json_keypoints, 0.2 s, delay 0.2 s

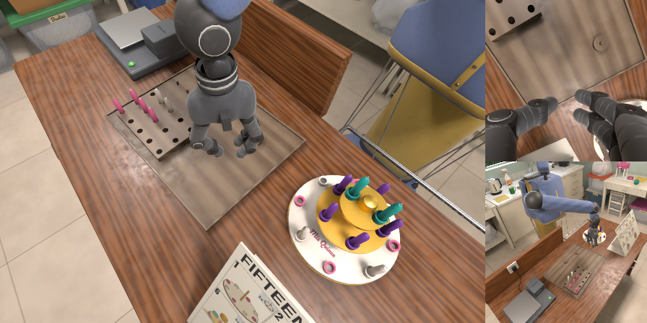R 777 -77 171, -4 0 -100, -94 33 4, 23, tips 0 -24 177, 15 22 179, -15 22 178. Camera 898 179 594, -26 -43 -86, -85 52 0
{"arm": {"points": [782.3, -77.2, 290.7, 797.7, -83.6, 170.0, 757.3, -69.5, 171.7], "thumb": [0.0, -23.6, 176.7], "index": [15.2, 21.8, 178.6], "middle": [-15.2, 21.7, 177.8]}}

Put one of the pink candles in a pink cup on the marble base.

{"arm": {"points": [815.3, -167.2, 274.2, 831.8, -176.4, 153.7, 792.5, -158.9, 154.7], "thumb": [0.0, -23.7, 176.7], "index": [15.2, 21.6, 178.6], "middle": [-15.2, 21.4, 178.0]}}
